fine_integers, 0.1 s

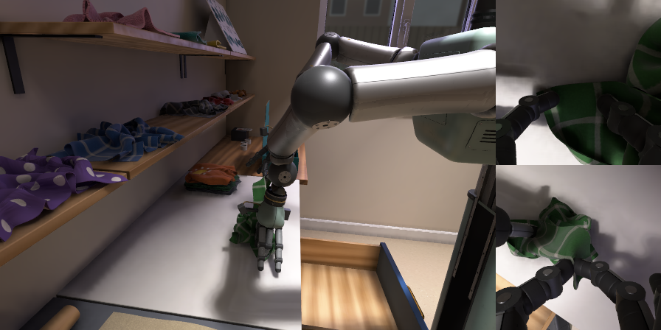R 538 -75 940, 40 31 -86, 61 -79 0, 0, tips 0 -13 142, 23 89 140, 0 1 146, -23 78 145. L 529 88 778, 21 8 -98, 35 -94 0, 35, tips 0 27 144, 23 -102 130, 0 -26 146, -23 -102 129. Base. Camera 445 797 1268, 16 -93 -32, -98 -18 2
53790,-7491,93983,-27261,-9249,-7409,0,0,-1265,14240,2303,8881,14017,0,81,14552,-2303,7767,14489,52867,8804,77790,-30367,-5407,-3413,3466,0,2682,14431,2303,-10155,13020,0,-2554,14616,-2303,-10238,12913,0,0,0

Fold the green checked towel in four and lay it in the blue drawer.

53838,-7502,93937,-27282,-9220,-7402,0,0,1364,12722,2303,8952,13985,0,-3944,10875,-2303,7837,14430,52829,8814,77482,-30367,-5398,-3369,3393,0,2633,14552,2303,-10308,12953,0,-2538,14668,-2303,-10242,12901,2,2,2
